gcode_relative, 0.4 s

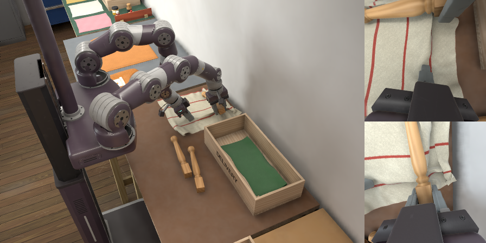R 588 66 855, 18 0 -98, 98 -1 18, 36. L 452 114 818, 49 -11 -86, -21 -98 0, 0. Base. Camera -5 -1073 1923, 25 71 -66, 92 -38 -6

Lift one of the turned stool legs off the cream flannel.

T1 G91 G1 X2.3 Y0.4 Z5.0 A0.0 B0.0 C0.0 S0.3
